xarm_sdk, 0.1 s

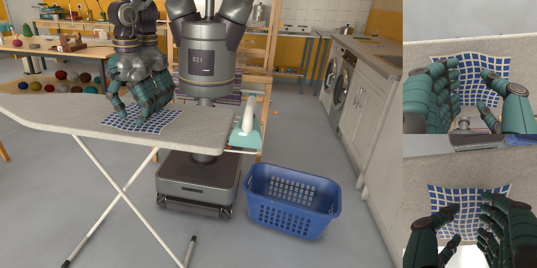R 638 -103 925, 0 0 -100, 8 100 0, 59, tips 0 -45 232, 37 42 234, 0 42 234, -37 42 234. L 771 -117 925, 0 1 -100, -7 -100 -1, 60, tips 0 45 232, 37 -43 235, 0 -43 235, -37 -42 235. Camera 1642 345 1340, -87 -19 -46, -23 97 3
right.set_servo_cartesian([637.7, -103.0, 925.3, 180.0, -0.2, 175.6])
right.set_gripper_position(250)
right.move_thumb(0.0, -45.2, 231.8)
right.move_index(36.8, 42.4, 234.3)
right.move_middle(0.0, 42.4, 234.3)
right.move_ring(-36.8, 42.4, 234.3)
left.set_servo_cartesian([770.9, -117.4, 925.5, -179.6, 0.3, -4.1])
left.set_gripper_position(251)
left.move_thumb(0.0, 45.0, 232.0)
left.move_index(36.8, -42.5, 234.5)
left.move_middle(0.0, -42.8, 234.8)
left.move_ring(-36.8, -42.5, 234.6)

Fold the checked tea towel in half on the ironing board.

right.set_servo_cartesian([637.0, -103.2, 915.1, 180.0, 0.0, 175.6])
right.set_gripper_position(252)
right.move_thumb(0.0, -45.7, 231.9)
right.move_index(36.9, 42.5, 234.2)
right.move_middle(0.0, 42.5, 234.2)
right.move_ring(-36.9, 42.5, 234.2)
left.set_servo_cartesian([769.8, -117.8, 915.2, -179.7, 0.0, -4.1])
left.set_gripper_position(252)
left.move_thumb(0.0, 45.4, 231.5)
left.move_index(36.9, -42.6, 234.5)
left.move_middle(0.0, -42.9, 234.7)
left.move_ring(-36.9, -42.6, 234.5)
